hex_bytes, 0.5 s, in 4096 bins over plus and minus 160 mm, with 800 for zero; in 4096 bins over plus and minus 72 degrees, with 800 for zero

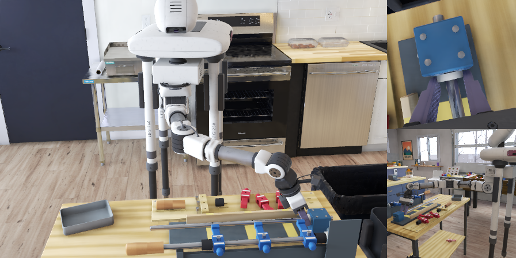R 351 791 1120, 44 90 3, 7 0 -100, 32. Base. Camera 1670, -1 39 92, 100 2 0

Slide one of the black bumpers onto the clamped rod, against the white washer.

8067FF7F5800800800972800800800
